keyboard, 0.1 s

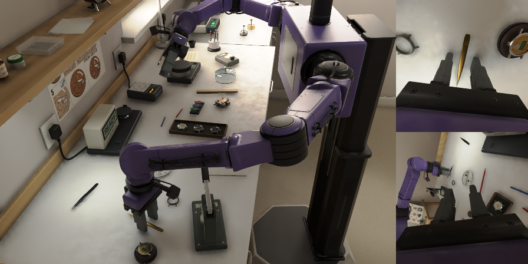R -131 558 1133, -30 50 -81, -39 71 58, 30. L -166 759 664, 0 100 0, -51 0 -86, 36. Base. Camera 1674, -2 58 81, 100 4 0

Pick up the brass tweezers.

-
